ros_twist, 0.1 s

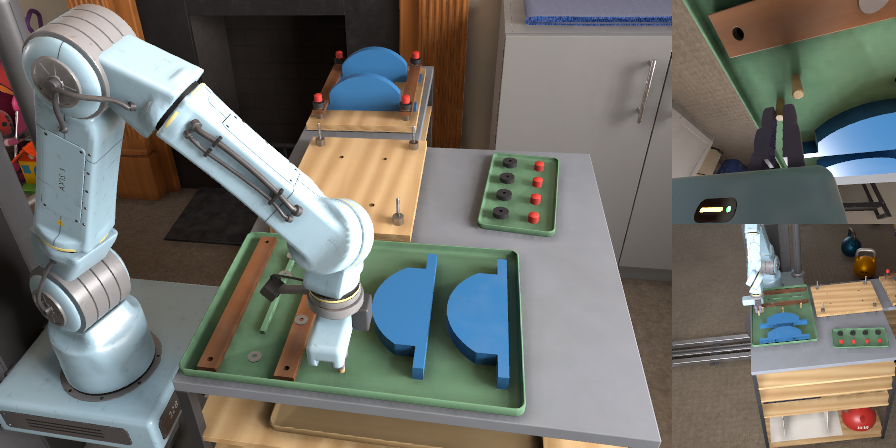R 478 -64 36, 0 0 -100, -1 100 0, 8. Base. Camera 630 -621 654, -20 79 -58, 98 21 -6

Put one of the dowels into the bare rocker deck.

twist: {linear: {x: 0.001, y: -0.001, z: 0.074}, angular: {x: 0.00, y: 0.00, z: 0.00}}
gripper: {position: 0.000}
cmd_vel: {linear: {x: 0.000, y: 0.000}, angular: {z: 0.00}}
